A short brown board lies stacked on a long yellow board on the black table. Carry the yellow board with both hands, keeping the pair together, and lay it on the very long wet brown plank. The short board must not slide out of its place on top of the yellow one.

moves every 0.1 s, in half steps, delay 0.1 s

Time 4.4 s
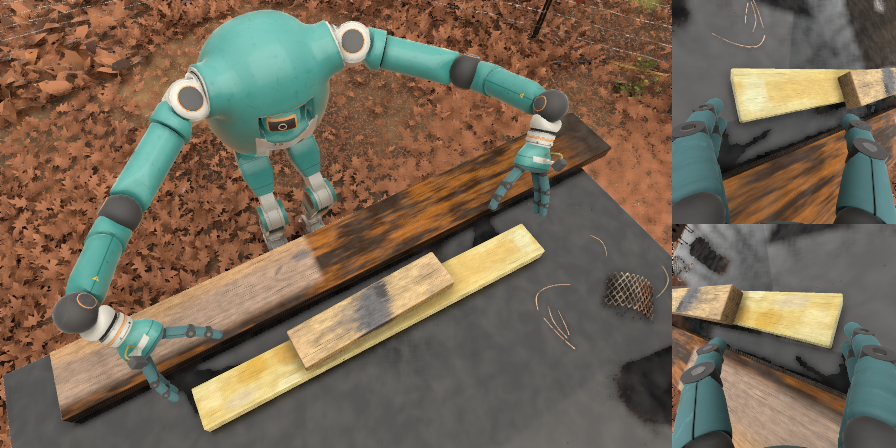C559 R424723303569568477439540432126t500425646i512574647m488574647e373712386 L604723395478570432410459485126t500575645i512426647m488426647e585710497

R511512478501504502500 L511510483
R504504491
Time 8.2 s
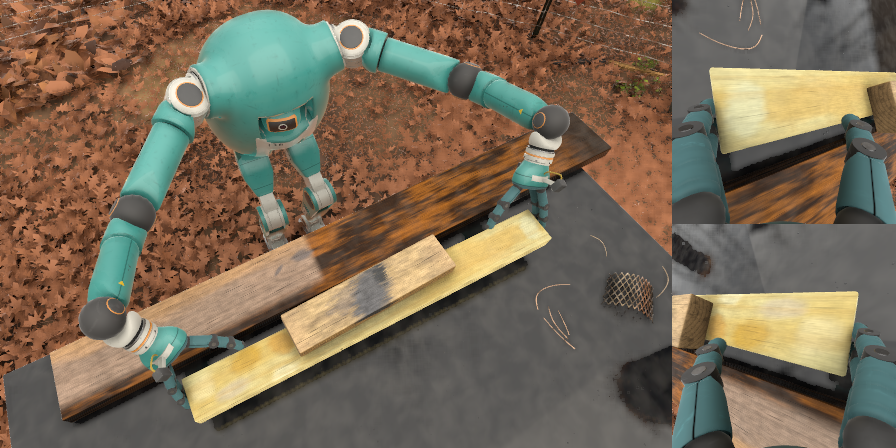C559 R433722300561576478430539440126t500425646i512578645m488579645e383706382 L600723385481578440411461477126t500575646i512422645m488421645e581705484

R531478525507488492500 L458476492499512512500
R526478534511486495500 L453474501502512513500
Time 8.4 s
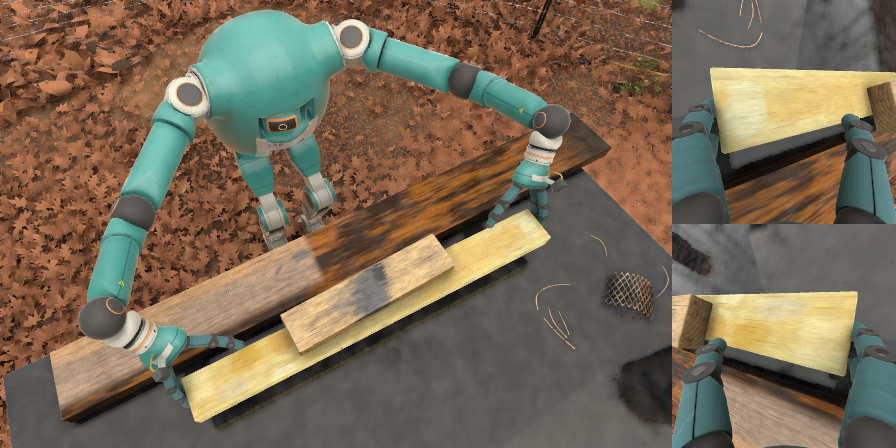C559 R432722301561577479430539441126t500425646i512578645m488578645e383706382 L600723386480578441412460476126t500575646i512422645m488422645e581705484

R521478541512488496500 L448476508502510513500
R514478554510488493500 L442476523499510512500
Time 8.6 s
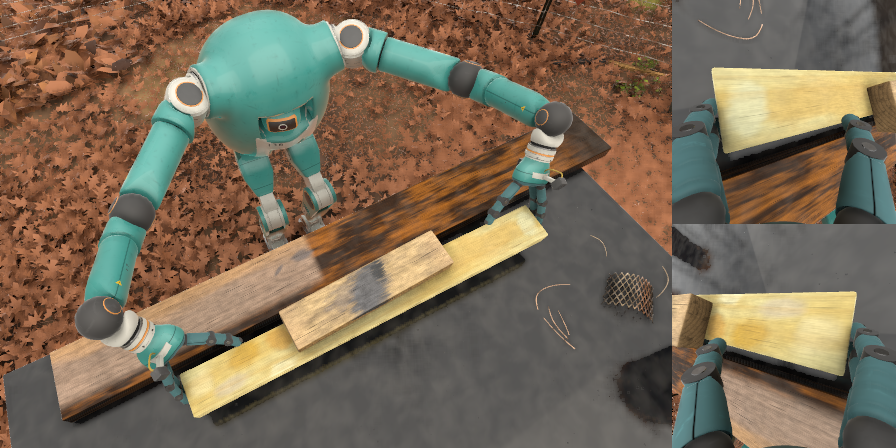C559 R431722303559579483429540442126t500425646i512577645m488577645e384704382 L599722388479580444412459474126t500575646i512423646m488423645e581704483

R506478564504488491500 L437478534e513520538
R501480569 L435478540
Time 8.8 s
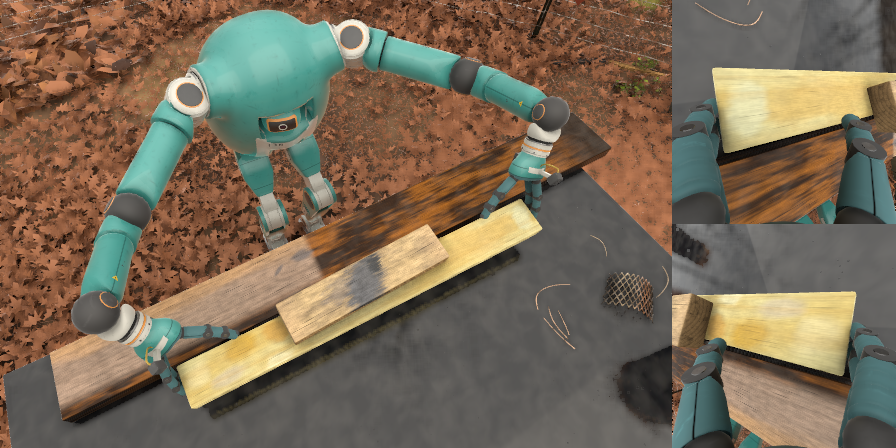C559 R429721307558580485429541443126t500425646i512576646m488577646e381705382 L596722393478581446413458473126t500575646i512424646m488423646e582704487

R500480570e454534519 L436478542
R500482570 L437480543i500548507
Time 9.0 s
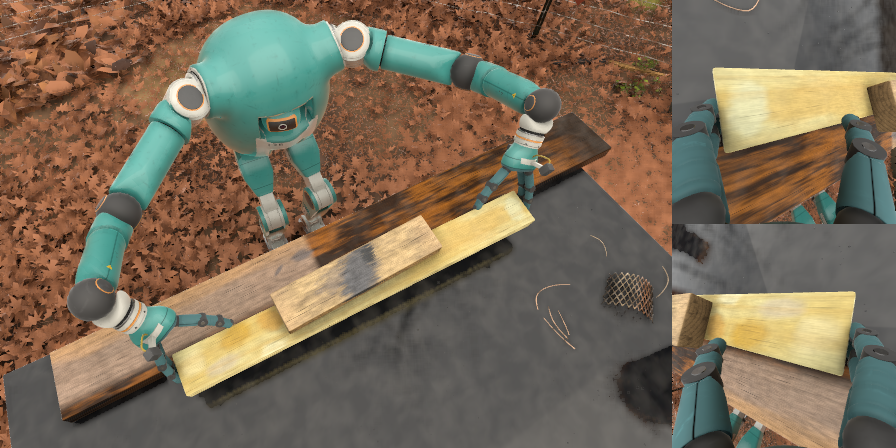C559 R426721313558580485429541443126t500425646i512576646m488576646e374708385 L593721399478581446413458473126t500575646i512424646m488424646e584706493

R500482570 L437482543
R497482569 L438482545
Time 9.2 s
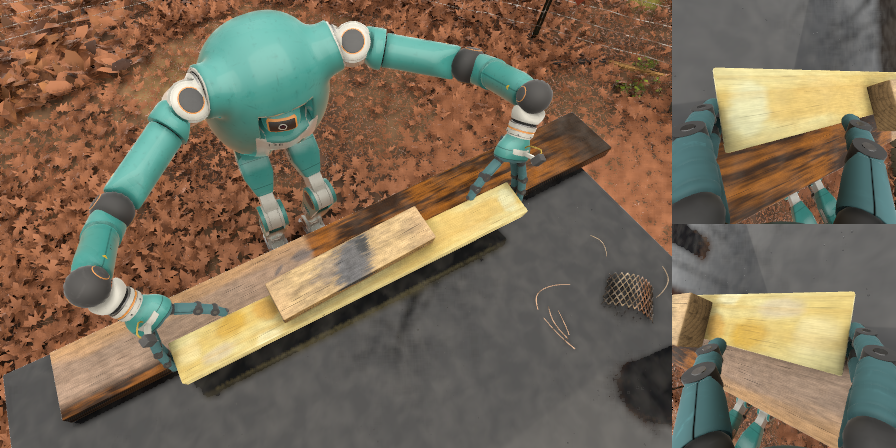C559 R423720319558580485429541443126t500425646i512576646m488576646e368712388 L590721405478581446413458473126t500575646i512424646m488424646e585706500

R495484570 L438482545
R495488570 L440484544
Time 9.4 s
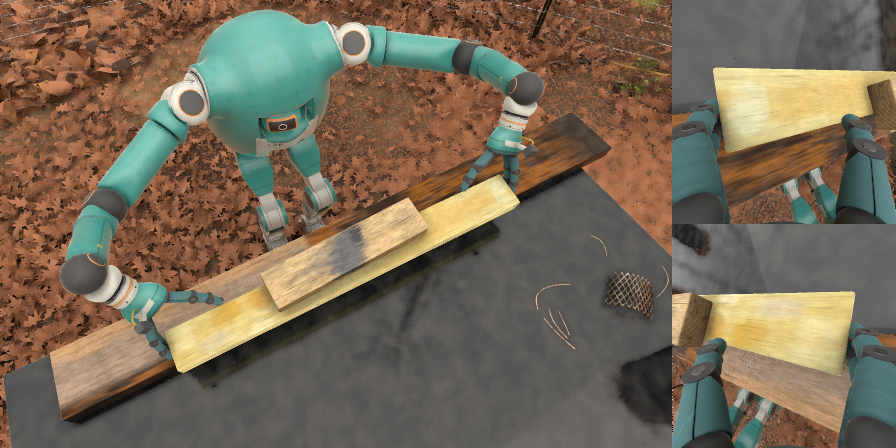C559 R419720324558580485429541443126t500425646i512575646m488576646e362713391 L587721411477581446413458474126t500575646i512425646m488425646e587706508

R494490568 L440488546493508508500
R496494563e469526527 L443494542
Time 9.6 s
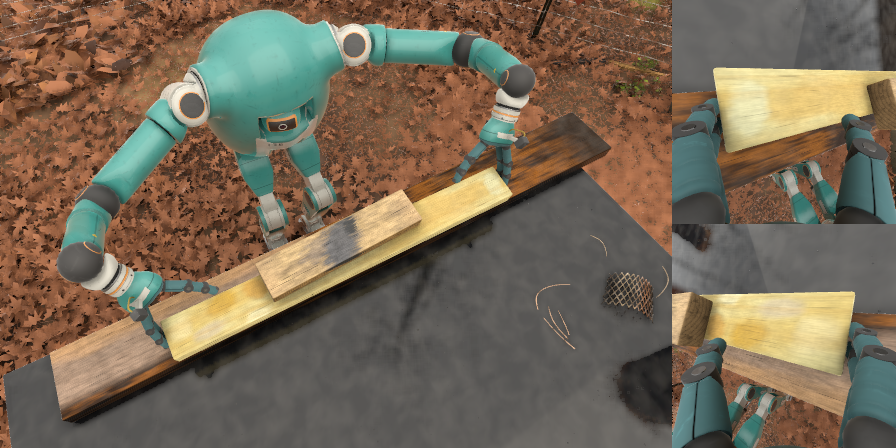C559 R416721330558580485429541442126t500425646i512575646m488576646e356715395 L583721417477581446413458474126t500575646i512425646m488425646e587705515

R500502556 L447500534
R507512544499490489500 L455508521489508505500
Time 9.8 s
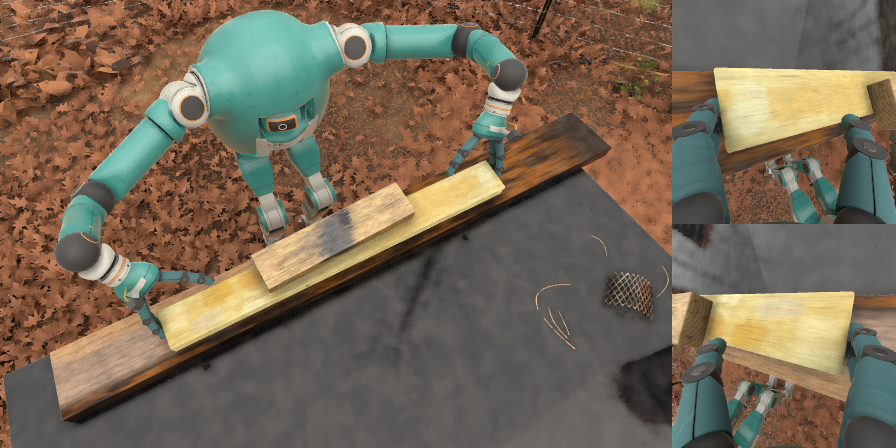C559 R414721335558580485429541442126t500425646i512575646m488575646e351716398 L580722423477581446413458473126t500575646i512425646m488425646e587704522

R512516532495490485500 L463514510484508504500
R515516526486490482500 L468516503478508500500i500546506
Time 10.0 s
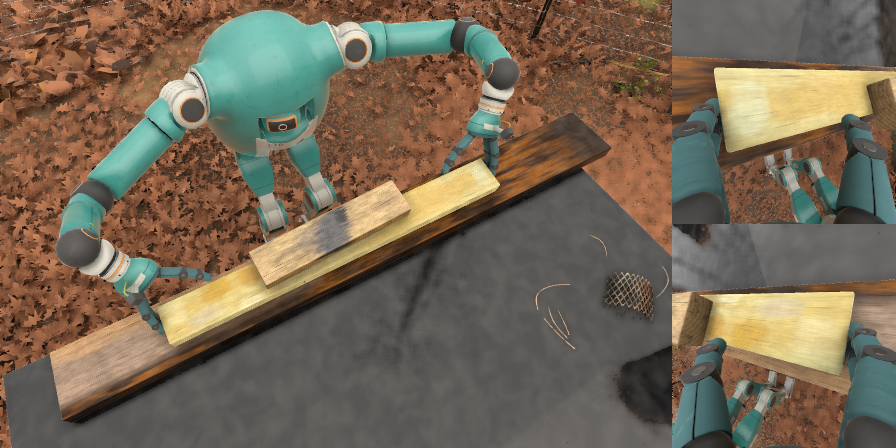C559 R412724338559579485430541442126t500425646i512575646m488575646e348719401 L579725426478580445413459474126t500575646i512425646m488425646e586703527

R517514525478490480500 L469512500473508496500
R496506509482490482500 L492504511476510497500
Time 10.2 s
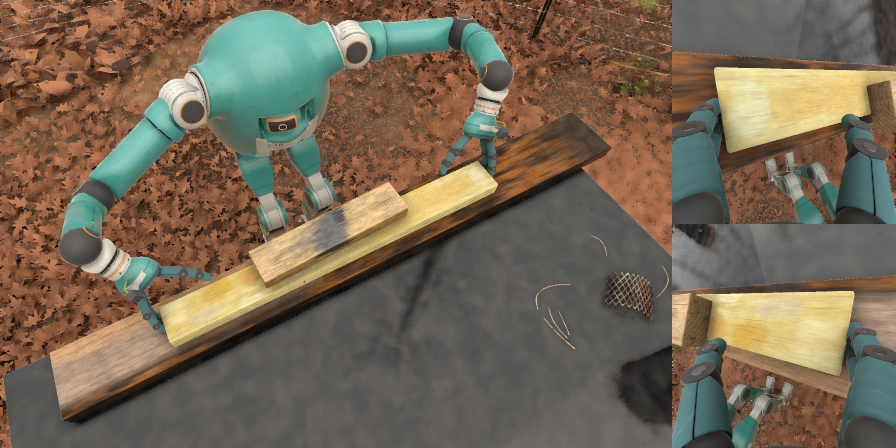C559 R411727339562576480432539438126t500425646i512574646m488575646e346724405 L579727427481577440411460477126t500575646i512426647m488426647e585705532

R461502484 L532500527
R443490471 L554488535492506506500i500539504m500540504
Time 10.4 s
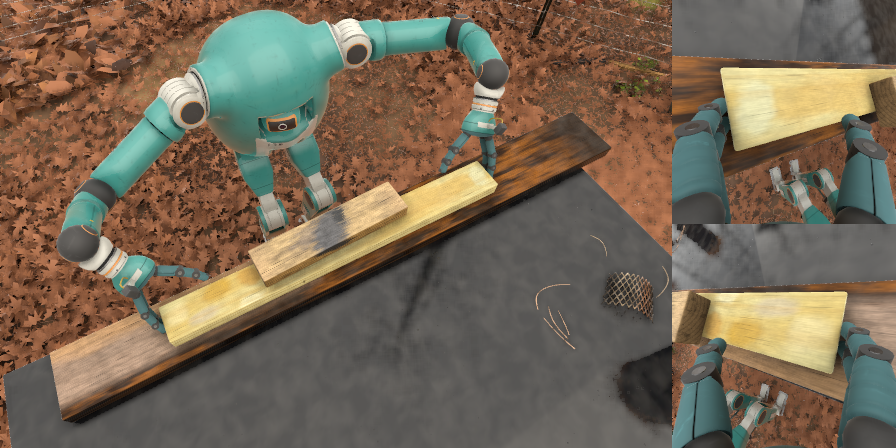C559 R408728338565572476434538435121t500425646i512563650m488563650e344728409 L581728429482574435410461481121t500575646i512437650m488437650e584708537

R439474473i500475501m500475501 L555472537i500524502m500525502
R447450484i500494500m500494500e502468486 L542450535i500511500m500511500
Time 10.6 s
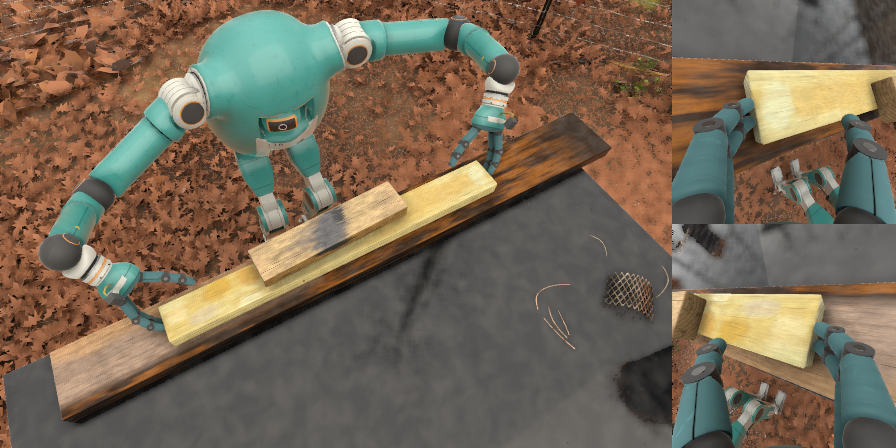C559 R402726335567571478436540434094t500425646i512536653m488536653e344727409 L587726433479572434410459483095t500575646i512463653m488463653e583710539

R461426498i500528498m500528498 L524428530i500475498m500476499
R471414515i500538495m500538495 L503414532i500463495m500462495
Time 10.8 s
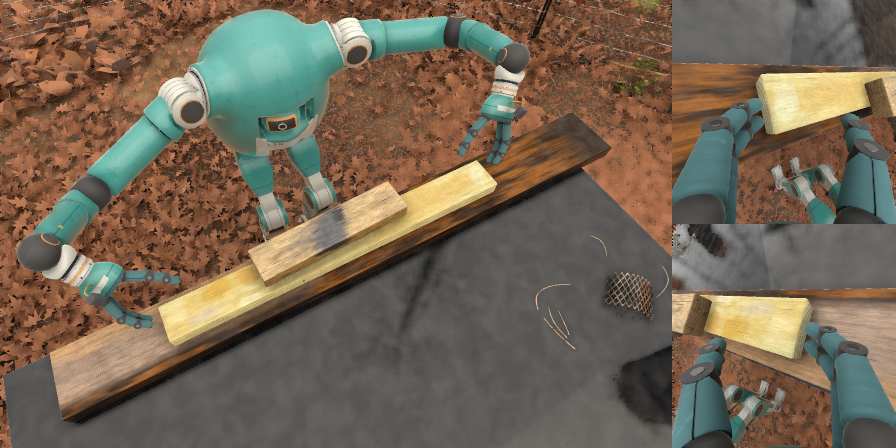C559 R396720334568570479437540433091t500425646i512533653m488533653e344723407 L591720436479572434411458484090t500575646i512468653m488468653e583710540

R478416531i500535494m500535494 L485414537i500464495m500462494
R483428538i500521494m500521494e476454514 L477428534i500477494m500476493
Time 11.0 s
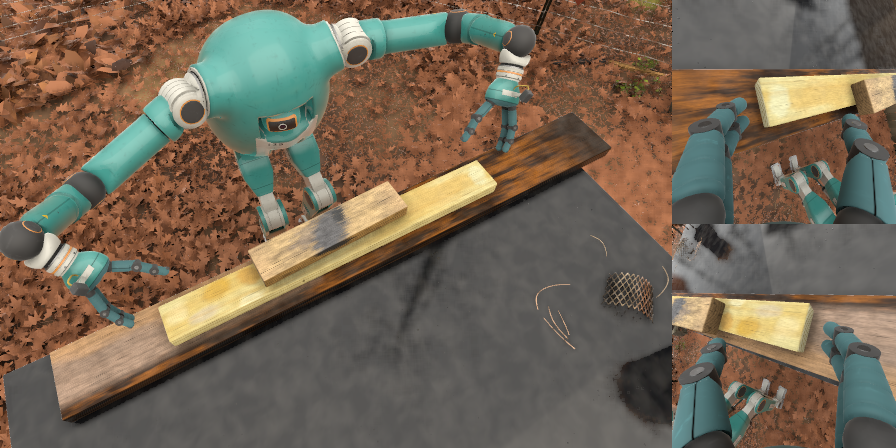C559 R394711336568570479437540433117t500425645i512559651m488559651e343718406 L591711440478572434411458484115t500575645i512443652m488443652e583706541

R488446533e476464519 L478446527i500489496
R493468522 L484470517
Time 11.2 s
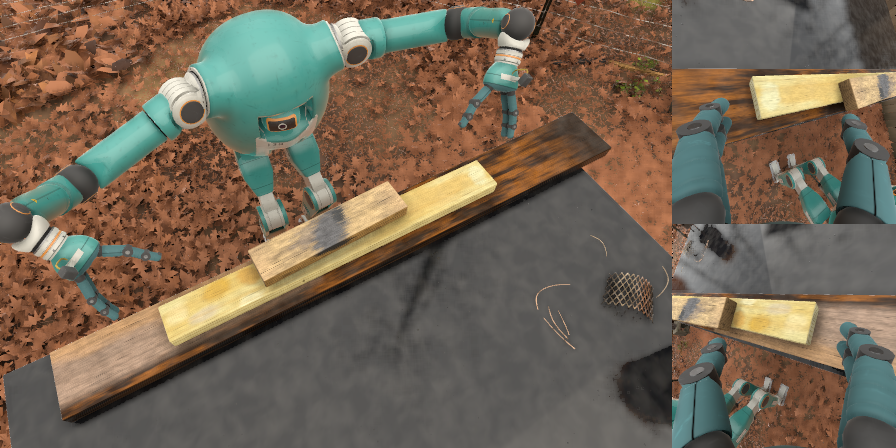C559 R392703340568570478437540433126t500425646i512571648m488571648e340713408 L588703444479572434411458484126t500575646i512430648m488429648e583704542

R498488510 L493488508
Ri500501500 Lm500499500
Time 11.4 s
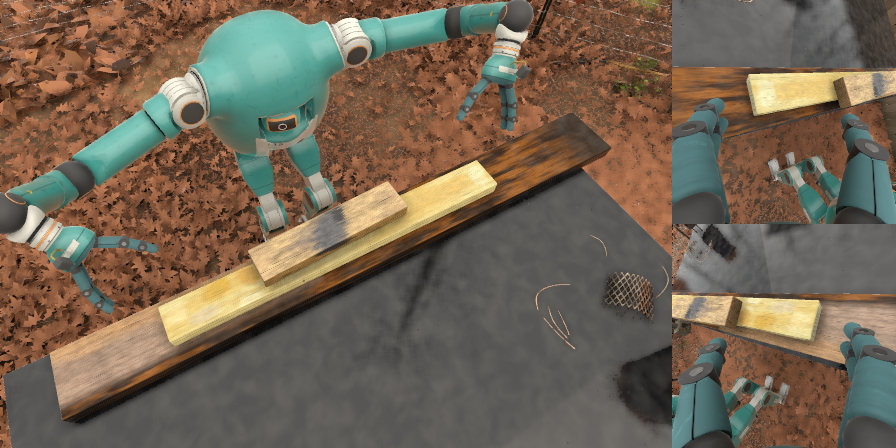C559 R392700343568570478437540433126t500425646i512573647m488573647e339711409 L586701445479572434411458484126t500575646i512427647m488427647e583704542

R500500500
hold
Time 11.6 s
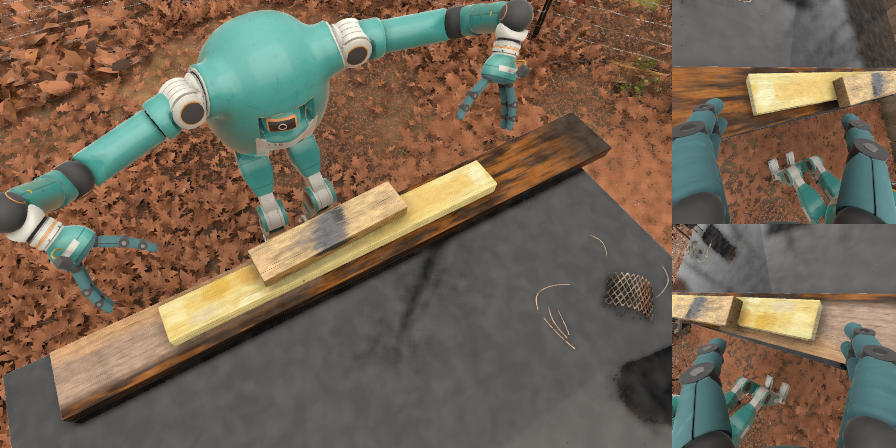C559 R392701343568570479437540433126t500425645i512574647m488573647e339711409 L586701446478572434411458484126t500575645i512426647m488426646e583704542

hold
hold
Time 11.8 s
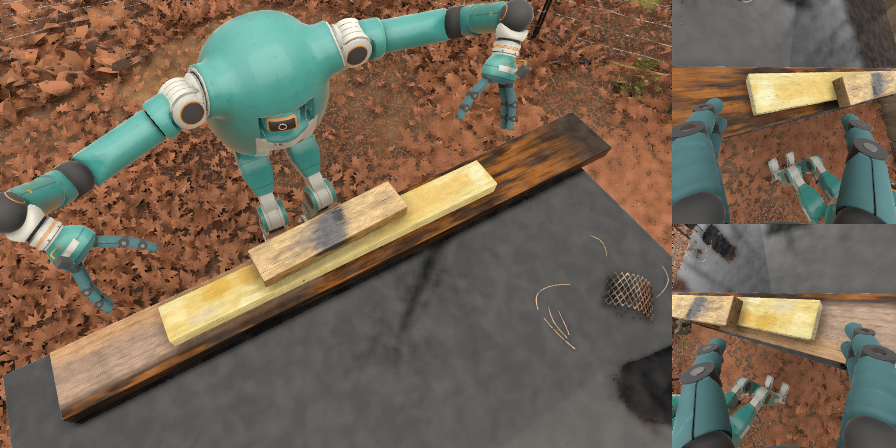C559 R392701343568570479437540433126t500425645i512574647m488573647e339711409 L586701446478572434411458484126t500575645i512426647m488426647e583704542

hold
hold
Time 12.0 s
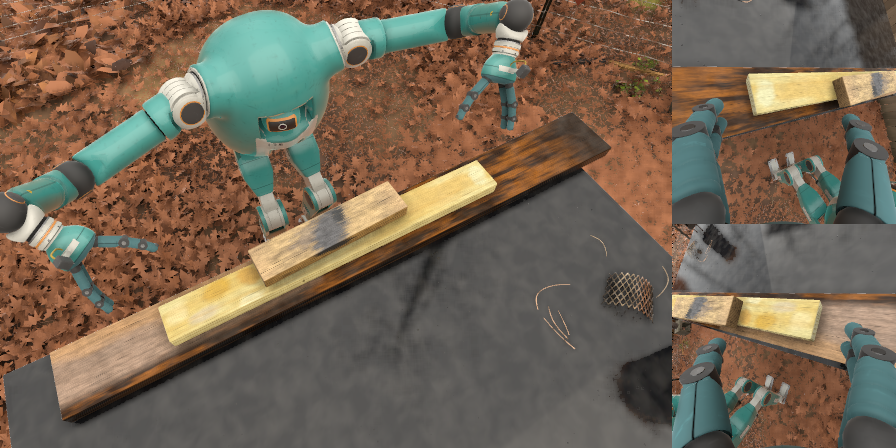C559 R392701343568570479437540433126t500425645i512574647m488573647e339711409 L587701446478572434411458484126t500575645i512426647m488426647e583704542

hold
hold
